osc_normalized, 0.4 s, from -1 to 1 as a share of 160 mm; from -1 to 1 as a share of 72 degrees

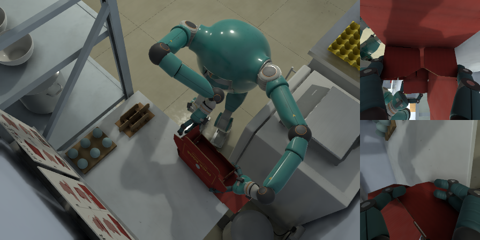R 535 32 91, 74 -22 -63, -59 23 -77, 52, tips 0 -35 132, 12 34 133, -12 34 133. L 594 282 42, -12 -74 -67, 98 -20 5, 126, tips 0 81 142, 12 -73 146, -12 -76 145. Base. Camera 1053 287 1376, -40 -21 -89, -53 84 4

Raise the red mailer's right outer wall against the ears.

[0.143, 0.166, -0.106, -0.307, 0.090, 0.259, 0.17, 0.000, 0.000, 0.000, 0.000, 0.000, 0.000, 0.000, 0.000, 0.000, 0.000, 0.000, 0.000, 0.000, 0.000, 0.000, -0.98, 0.000, 0.043, -0.012, 0.000, -0.043, -0.012, 0.000, -0.054, -0.018, 0.000, 0.000, 0.000]
